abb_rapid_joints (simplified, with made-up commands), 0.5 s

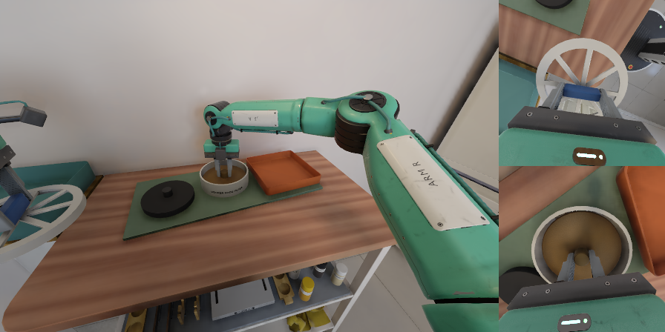R joints 111 12 -112 68 -64 83 -118, 698 -49 52, 0 0 -100, -22 -98 0, 28. L joints 150 60 -125 114 -58 96 154, 454 329 189, 0 -1 -100, -96 -29 0, 66. Torso joints 461. Base. Camera 143 -18 418, 83 -18 -52, -21 -98 0
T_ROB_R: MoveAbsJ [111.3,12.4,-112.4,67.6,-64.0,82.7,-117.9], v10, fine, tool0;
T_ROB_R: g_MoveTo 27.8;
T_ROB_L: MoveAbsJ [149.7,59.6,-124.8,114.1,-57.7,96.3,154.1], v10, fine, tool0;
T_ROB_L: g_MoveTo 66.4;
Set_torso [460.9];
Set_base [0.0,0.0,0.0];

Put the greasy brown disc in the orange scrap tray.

T_ROB_R: MoveAbsJ [113.3,12.1,-110.8,65.7,-62.9,86.0,-118.8], v40, fine, tool0;
T_ROB_R: g_MoveTo 0.0;
T_ROB_L: MoveAbsJ [149.8,59.7,-124.8,114.1,-57.7,96.4,154.1], v10, fine, tool0;
T_ROB_L: g_MoveTo 56.8;
